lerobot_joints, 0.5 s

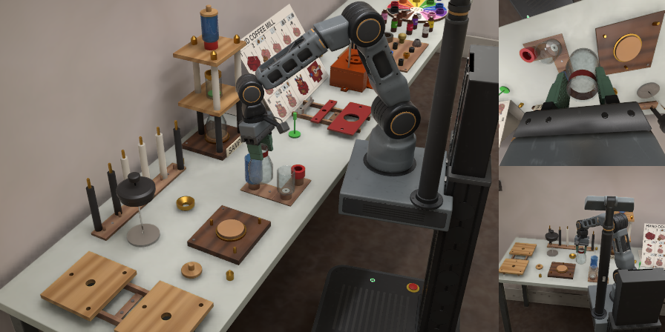R joints -29 17 105 8 65 41, 403 217 1043, -17 4 -98, 26 97 0, 44. Torso joints 524. Base. Camera -12 1627 2006, 25 -78 -57, -96 -29 -3
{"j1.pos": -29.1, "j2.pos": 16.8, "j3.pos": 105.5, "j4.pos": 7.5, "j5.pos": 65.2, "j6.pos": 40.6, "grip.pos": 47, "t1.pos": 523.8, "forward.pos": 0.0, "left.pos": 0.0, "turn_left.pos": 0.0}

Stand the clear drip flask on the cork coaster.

{"j1.pos": -37.1, "j2.pos": 35.7, "j3.pos": 87.0, "j4.pos": 8.4, "j5.pos": 63.8, "j6.pos": 46.4, "grip.pos": 41, "t1.pos": 523.8, "forward.pos": 0.0, "left.pos": 0.0, "turn_left.pos": 0.0}
